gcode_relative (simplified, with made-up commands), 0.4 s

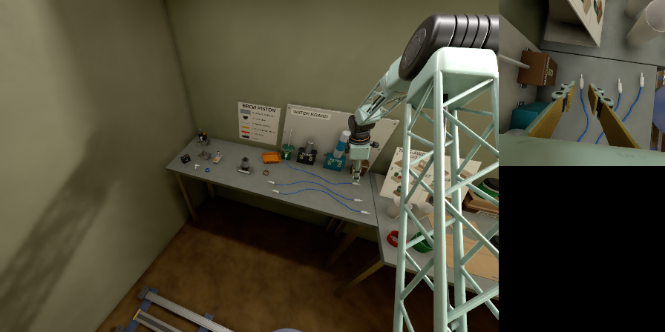R 927 -100 831, 0 -28 -96, -100 1 -1, 35. Base. Camera 58 237 1588, 68 23 -69, 32 -95 0

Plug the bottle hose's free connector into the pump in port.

G91 G1 X0.2 Y-8.0 Z-28.7 A0.0 B0.2 C6.2 S35.1
